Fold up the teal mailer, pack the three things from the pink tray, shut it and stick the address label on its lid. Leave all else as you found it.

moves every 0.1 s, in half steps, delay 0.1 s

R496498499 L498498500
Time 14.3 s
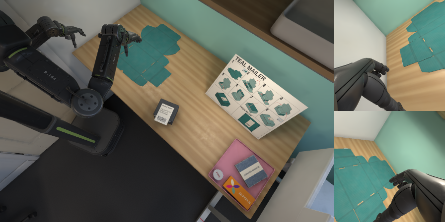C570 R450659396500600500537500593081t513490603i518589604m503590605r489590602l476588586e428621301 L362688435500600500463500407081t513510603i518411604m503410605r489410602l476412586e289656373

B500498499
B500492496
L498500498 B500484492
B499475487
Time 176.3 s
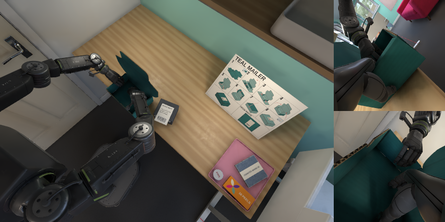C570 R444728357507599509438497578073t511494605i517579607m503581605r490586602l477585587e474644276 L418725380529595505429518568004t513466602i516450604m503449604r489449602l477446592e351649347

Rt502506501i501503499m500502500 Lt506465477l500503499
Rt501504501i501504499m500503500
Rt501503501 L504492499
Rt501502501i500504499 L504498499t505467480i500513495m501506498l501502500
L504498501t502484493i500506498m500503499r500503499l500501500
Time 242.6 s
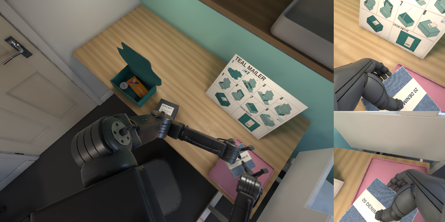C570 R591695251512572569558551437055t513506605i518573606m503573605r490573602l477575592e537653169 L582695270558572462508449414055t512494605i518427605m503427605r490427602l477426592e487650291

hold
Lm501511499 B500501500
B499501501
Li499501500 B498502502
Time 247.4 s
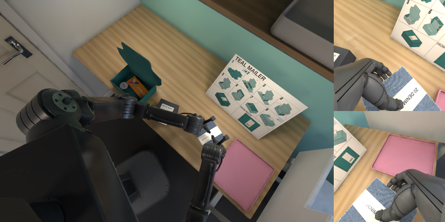C570 R559695282503572570565551444055t513506605i518573606m503573605r490573602l477575592e514653194 L548695301562572469518449416055t512494605i518427605m503427605r490427602l477426592e451650310

B495509505
B495509505
B495509505
B495508505
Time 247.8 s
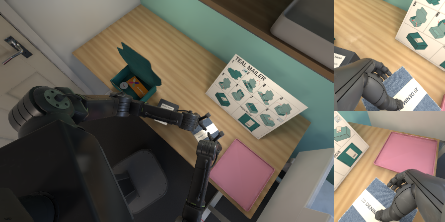C570 R554695286502572570566551445055t513506605i518573606m504573605r490573602l477575592e511653197 L543695304562572470519449416055t512494605i518427605m503427605r490427602l477426592e446650313

B495508505
B495508505
B496507505
Ri499500500 B497505504
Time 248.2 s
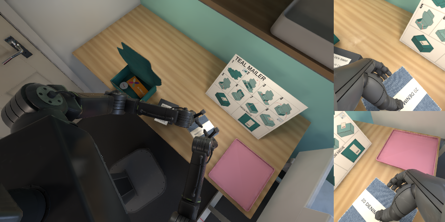C570 R549695290501572570567551446055t513506605i518573606m504573605r490573602l477575592e508653200 L538695308563572471521449417055t512494605i518427605m503427605r490427602l477426592e441650315

Ri499500499 B498504503
B498503501
Rm500490499
B499501501
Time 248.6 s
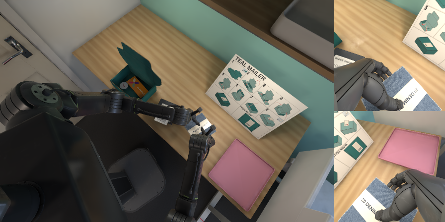C570 R547695292501572570567551446055t513506605i517573605m504573605r490573602l477575592e506653202 L535695310563572472521449417055t512494605i518427605m503427605r490427602l477426592e438650316

Ri501500501 B499501501
Lm501511499 B499503502
B498504503
B497505503
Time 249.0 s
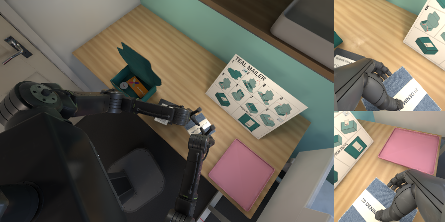C570 R546695292500572570567551447055t513506605i518573605m503573605r490573602l477575592e506653203 L534695310563572472522449417055t512494605i518427605m503427605r490427602l477426592e437650316

B496506504
Li499500500 B496508504
B495508505
Lm500511498 B495509505
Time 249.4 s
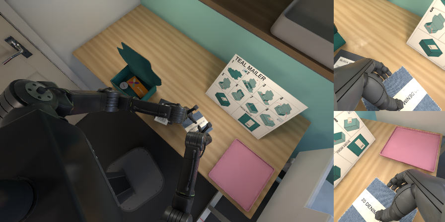C570 R543695295500572570568551448055t513506605i518573606m503573605r490573602l477575592e503653205 L531695313563572473523449417055t512494605i518427605m504427605r490427602l477426592e433650318

Li500501500 B495509506
Ri499500499 B495509506
B494508505
B495508505
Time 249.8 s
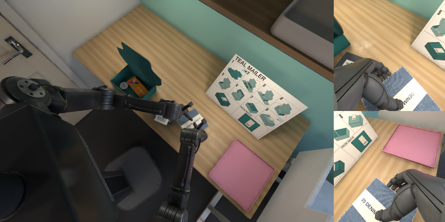C570 R538695299499572570569551449055t513506605i518573605m503573605r490573602l477575592e500653208 L525695317564572474524449418055t512494605i518427605m504427605r490427602l477426592e428650320

Lm500510499 B496508505
Ri501500501 Li500500501 B496507504
B496506503
B497505503
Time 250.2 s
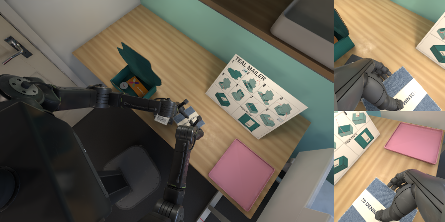C570 R533695302498572570569551450055t513506605i517573605m503573605r490573602l477575592e496653211 L520695320564572475525449418055t512494605i518427605m504427605r490427602l477426592e423650321

Lm500510499 B498503502
B499502501
hold
Li500501500 B500501501
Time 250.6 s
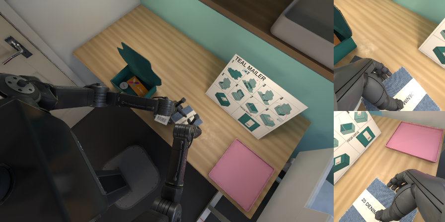C570 R531695304497572570570551450055t513506605i518573606m503573605r490573602l477575592e495653212 L518695321564572475526449418055t512494605i518427606m503427605r490427602l477426592e421650322

Li500501499 B499502502
B498504503
Rm500489499 B497505503
Lm500511499 B496506503
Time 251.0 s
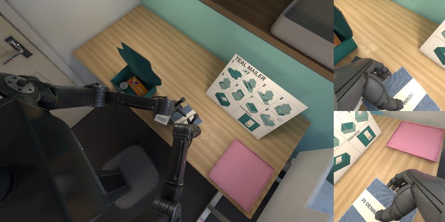C570 R530695305497572570570551450055t513506605i518573606m503573605r490573602l477575592e494653213 L517695322564572475526449418055t512494605i518427605m503427605r490427602l477426592e420650322

Rm500489499 B495507504
Rm500489498 B495508505
B495508506
B495509506
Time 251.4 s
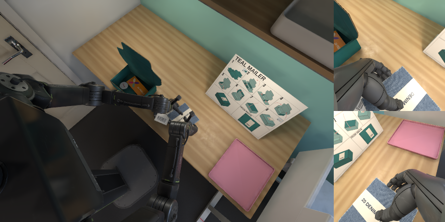C570 R526695307496572570571551451055t513506605i518573606m503573605r490573602l477575592e491653215 L513695324565572476527449418055t512494605i518427605m503427605r490427602l477426592e415650324

B495509505
B495509505
B495508505
B495508505
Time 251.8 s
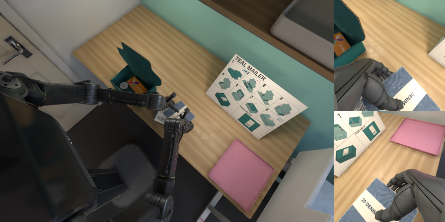C570 R520695311495572569571551452055t513506605i518573606m503573605r490573602l477575592e487653218 L507695328565572477528449419055t512494605i518427605m503427605r490427602l477426592e410650326

B496507504
Ri499500499 B497506504
Rm501490499 B498504503
B498503502
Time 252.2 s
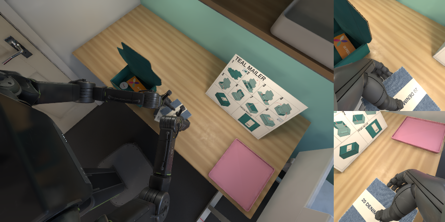C570 R516695314494572569572551453055t513506605i518573606m503573605r490573602l477575592e484653221 L502695331566572478529449419055t512494605i518427605m503427605r490427602l477426592e406650327

hold
hold
B499501501
Li500500501 B498503502
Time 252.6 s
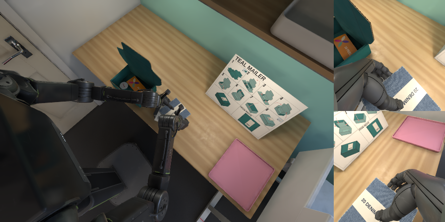C570 R515695314494572569572551454055t513506605i517573605m504573605r490573602l477575592e484653221 L501695331566572478530449419055t512494605i518427605m503427605r490427602l477426592e404650327

Ri501500501 B498504502
B497505503
B496506504
B496507504
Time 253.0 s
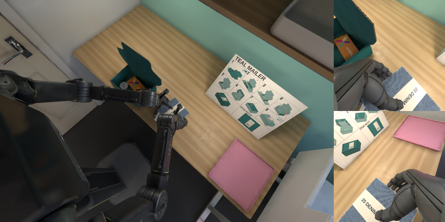C570 R513695316493572569573551454055t513506605i518573605m504573605r490573602l477575592e482653222 L499695332566572479530449420055t512494605i518427606m503427605r490427602l477426592e402650328

Li500500499m501511498 B496508505
B495509505
Rm500490500 Li500499499 B495509506
B495509506
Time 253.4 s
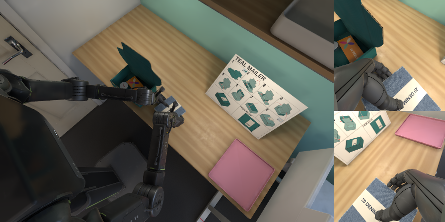C570 R508695319492572569573551455055t513506605i518573606m504573605r490573602l477575592e479653225 L494695335566572480531449420055t512494605i518427605m503427605r490427602l477426592e397650329

Ri499499499 B495509505
B495508505
Rm500489499 B495508505
Ri500501500 Li500501501 B496507505
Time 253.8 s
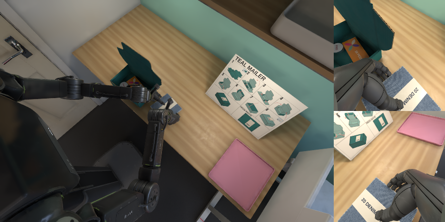C570 R503695322491572569574551456055t513506605i517572605m503574606r490573602l477575592e475653228 L488695338566572481533449421055t512494605i518426605m504427605r490427602l477426592e392650331

B496506504
Rm500489498 Lm500510499 B497505503
B498504502
hold
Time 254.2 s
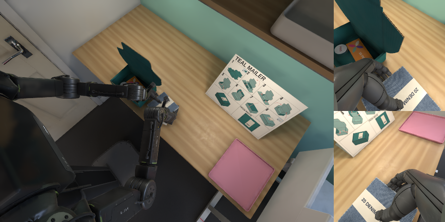C570 R499695324490572569574551457055t513506605i517573605m503574606r490573602l477575592e472653230 L484695340567572482534449421055t512494605i518427606m504427605r490427602l477426592e388650332

Rm500489498 B499501501
Li500501499
B499502501
Lm499510499 B498503502
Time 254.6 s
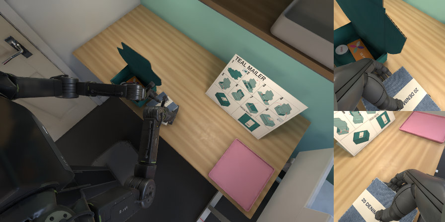C570 R498695325490572569575551457055t513506605i517573605m503573605r490573602l477575592e471653230 L483695341567572482534449421055t512494605i518427606m504427605r490427602l477426592e387650332

B497505503
Rm501489499 B497506503
B496507504
Li500500501 B495507505
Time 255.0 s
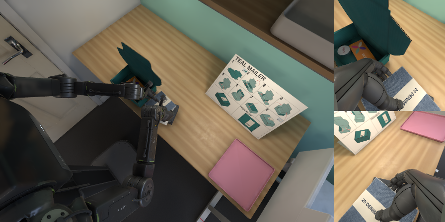C570 R495695326489572569575551458055t513506605i517573605m503573605r490573602l477575592e469653231 L481695342567572482535449421055t512494605i518428605m502427605r490427602l477426592e384650332

Lm501510500 B495508505
B495509505
B495509506
Lm501511499 B495509506
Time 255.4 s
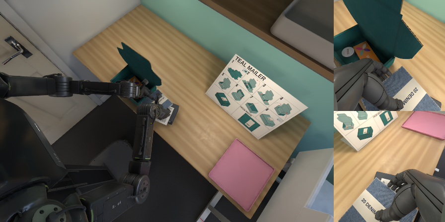C570 R490695329488572569576551459055t513506605i517573605m503573605r490573602l477575592e466653234 L475695345567572483536449422055t512494605i518427606m503426606r490427602l477426592e379650333

B495509505
Lm501511498 B495508505
Li500500499 B496507505
B496506504
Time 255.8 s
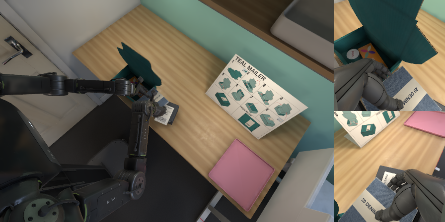C570 R484695332487572568576551460055t513506605i517573605m503573605r490573602l477575592e462653236 L469695348567572484537449422055t512494605i518427606m503426606r490427602l477426592e373650335

Rm500489499 Lm501511498 B497506503
Li499499500 B497504503
B498503502
Li500500501
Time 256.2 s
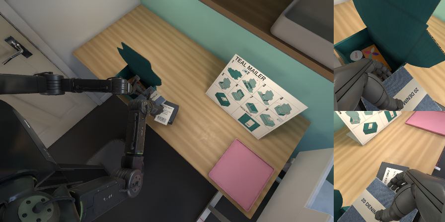C570 R481695334487572568577551461055t513506605i517573605m503573605r490573602l477575592e459653238 L466695349567572485538449423055t512494605i518427605m504427605r490427602l477426592e370650335

hold
B499502501
B498504502
B497506504
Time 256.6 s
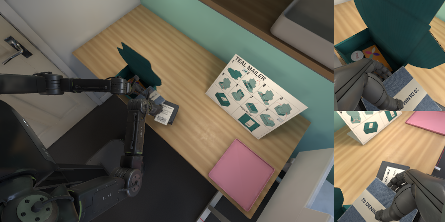C570 R480695334486572568577551461055t513506605i517573605m503573605r490573602l477575592e459653238 L465695349567572485538449423055t512494605i518427606m504427605r490427602l477426592e369650335

B496507505
B494509506
Lm499510499 B493511506
B493512507
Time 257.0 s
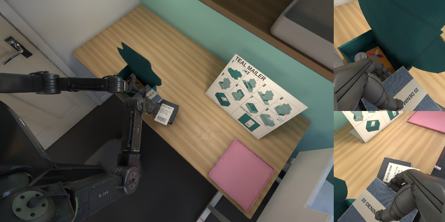C570 R475695337485572568577551462055t513506605i517573605m503573605r490573602l477575592e455653240 L460695352568572486539449423055t512494605i518427606m504427605r490427602l477426592e364650336

B493513508
Li500501499 B492513509
B491514509
Li500501499 B491514509
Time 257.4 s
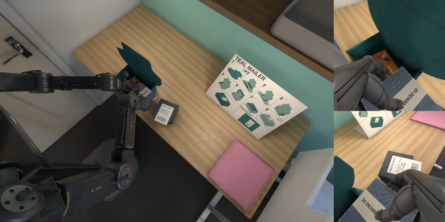C570 R467695340484572568578551464055t513506605i517573605m503573605r490573602l477575592e449653244 L451695355568572488541449424055t512494605i518427606m503427605r490427602l477426592e356650337

B492515509
Li500500501m501510499 B492514509
B492514508
B492513508
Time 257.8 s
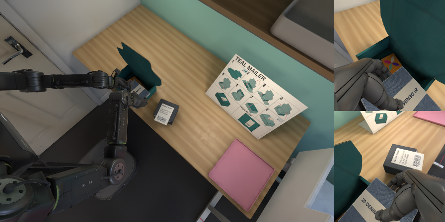C570 R458695344482572567579551466055t513506605i517573605m503573605r490573602l477575592e442653247 L441695359568572490543449426055t512494605i518428605m503427605r490427602l477426592e346650339

B493512507
B494510506
B495509505
Li500499500 B496507505
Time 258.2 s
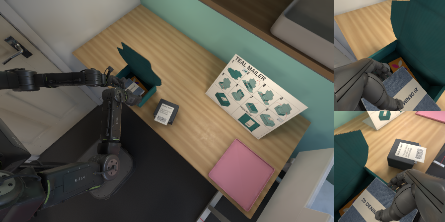C570 R450695348481572567580551468055t513506605i517573605m503573605r490573602l477575592e437653250 L433695362569572491544449426055t512494605i518427606m503427605r490427602l477426592e339650339

B497505504
B498504502
L505496493500500498500i499500499
hold
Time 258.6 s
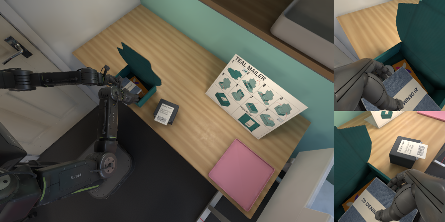C570 R446695349480572567580551469055t513506605i517573605m503573605r490573602l477575592e434653252 L429695363569572492545449427055t512494605i518427606m503427605r490427602l477426592e335650340

Rm501488499
hold
hold
Li501500501
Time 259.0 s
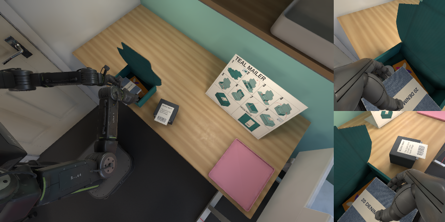C570 R446695349480572567580551469055t513506605i517573605m504573605r490573602l477575592e434653252 L429695363569572492545449427055t512494605i517427605m503427605r490427602l477426592e335650340

hold
hold
hold
R492502539502498502500m500489499 L504502531499502496500
R495506576 L507508566
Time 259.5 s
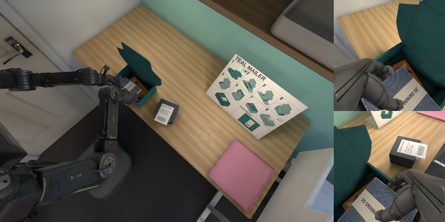C570 R446695349480572567580551469055t513506605i517573605m504573605r490573602l477575592e434653252 L429695363569572492545449427055t512494605i518427606m503427605r490427602l477426592e335650340

R512516601 L524520590
R528528601502498502500 L542530591
R532546577 L545546569
R524560548m500487498 L537560541i499501500
